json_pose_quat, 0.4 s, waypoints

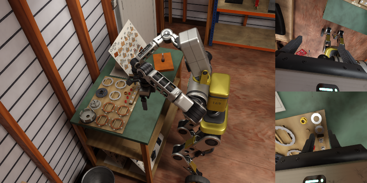R 501 -164 62, -1 0 -100, -100 3 1, 41. L 283 288 466, 0 0 -100, 0 -100 0, 110. Base. Camera -4 1121 1527, 25 -62 -75, -96 -27 -10
{"right": {"position": [0.501, -0.164, 0.062], "rotation": [0.003, 0.696, -0.718, -0.002], "gripper": 0.041}, "left": {"position": [0.283, 0.288, 0.466], "rotation": [0.001, -1.000, 0.000, 0.000], "gripper": 0.110}, "base": [0.000, 0.000, 0.000]}

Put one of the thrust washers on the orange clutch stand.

{"right": {"position": [0.507, -0.165, 0.027], "rotation": [0.001, 0.687, -0.727, 0.001]}}
